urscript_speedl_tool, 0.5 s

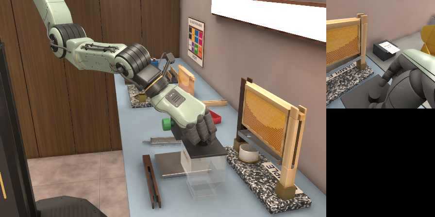R 95 370 730, 34 90 28, 65 0 -76, 24, tips 19 26 149, 19 87 150, 8 52 90, -14 49 80. Camera 1348, 0 37 93, 100 1 0

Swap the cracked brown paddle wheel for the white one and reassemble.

speedl(in_tool([0.007, -0.001, 0.020, 0.00, 0.00, 0.00]), a=5)
rq_move(255)
set_thumb([0.000, 0.015, -0.001])
set_index([0.002, -0.019, -0.001])
set_middle([0.000, 0.000, 0.000])
set_ring([0.000, 0.000, 0.000])
